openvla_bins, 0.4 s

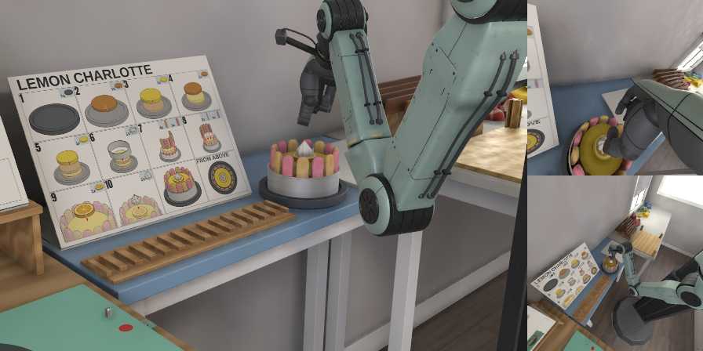R 80 -106 1400, -22 92 33, 11 -31 94, 17, tips 22 31 129, 23 82 130, 8 52 89, -13 49 79. Base. Camera 486, 2 -95 -32

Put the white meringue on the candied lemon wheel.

128 119 156 123 60 79 39 128 128 128 128 128 128 128 128 128 128 128 128 128 128 128
